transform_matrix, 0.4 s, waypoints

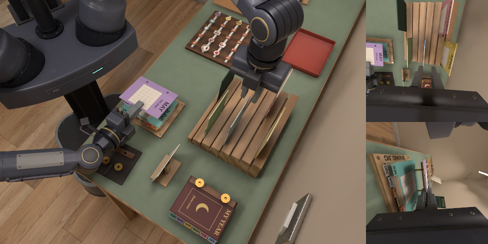R 346 111 891, -40 90 -14, -6 13 99, 2. L 583 308 1076, -1 0 -100, 91 41 -1, 18. Base. Camera 827 -42 1654, -41 26 -87, 56 83 -1
right matrix: -0.913 -0.063 -0.403 0.346 -0.408 0.128 0.904 0.111 -0.005 0.990 -0.143 0.891; gripper: 0.002
left matrix: -0.406 0.914 -0.006 0.583 0.914 0.406 -0.002 0.308 0.000 -0.006 -1.000 1.076; gripper: 0.018
base: 0.000 0.000 0.000

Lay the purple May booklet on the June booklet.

right matrix: -0.913 -0.074 -0.401 0.345 -0.408 0.153 0.900 0.111 -0.006 0.985 -0.170 0.879; gripper: 0.000
left matrix: -0.406 0.914 0.003 0.651 0.914 0.405 0.005 0.343 0.003 0.005 -1.000 1.043
base: 0.000 0.000 -0.001
